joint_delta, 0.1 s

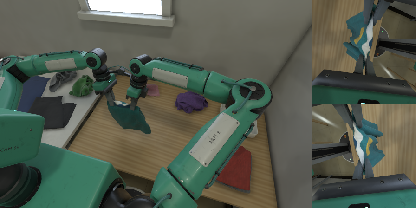R joints 105 32 -97 109 120 -78 -15, 467 -46 297, -26 22 -94, 97 1 -26, 7. L joints 95 34 -85 110 114 -87 -11, 465 57 300, -26 -21 -94, -96 0 26, 7. Torso joints 626. Base. Camera 59 -304 871, 60 22 -77, 28 -96 -5

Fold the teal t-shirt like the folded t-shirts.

R495510503541534503531499 L491510504541537507535499 T501
